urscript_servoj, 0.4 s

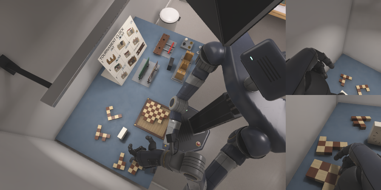R joints -44 46 -25 34 -31 -64 131, 558 199 35, 39 41 -83, 72 -69 0, 56, tips 15 -2 125, 15 94 125, 7 44 74, -10 40 66, -21 39 59. L joints 29 80 -30 100 60 -103 71, 521 102 502, 13 -63 -77, -98 -20 0, 39, tips 15 -10 124, 16 -83 125, 6 -44 74, -10 -40 66, -22 -40 59. Torso joints 640. Base. Camera 538 155 1208, -11 -33 -94, -97 24 2
servoj([-0.7693, 0.8112, -0.4428, 0.5965, -0.5409, -1.1119, 2.2844]) # right
rq_move(106) # right
set_thumb([0.015, -0.002, 0.125]) # right
set_index([0.015, 0.094, 0.125]) # right
set_middle([0.007, 0.044, 0.074]) # right
set_ring([-0.010, 0.040, 0.066]) # right
set_little([-0.021, 0.039, 0.059]) # right
servoj([0.4999, 1.3949, -0.5196, 1.7468, 1.0396, -1.7899, 1.2371]) # left
rq_move(153) # left
set_thumb([0.015, -0.010, 0.124]) # left
set_index([0.016, -0.083, 0.125]) # left
set_middle([0.006, -0.044, 0.074]) # left
set_ring([-0.010, -0.040, 0.066]) # left
set_little([-0.022, -0.040, 0.059]) # left
set_torso([0.640])
set_base([0.000, 0.000, 0.0000])

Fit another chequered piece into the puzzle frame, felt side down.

servoj([-0.7855, 0.8236, -0.4480, 0.5159, -0.5544, -1.0625, 2.3362]) # right
rq_move(131) # right
set_thumb([0.015, 0.002, 0.125]) # right
set_index([0.015, 0.085, 0.125]) # right
set_ring([-0.010, 0.040, 0.065]) # right
set_little([-0.022, 0.039, 0.059]) # right
rq_move(152) # left
set_index([0.016, -0.084, 0.125]) # left
set_middle([0.006, -0.043, 0.074]) # left
set_little([-0.021, -0.040, 0.059]) # left
set_base([0.000, 0.000, 0.0001])
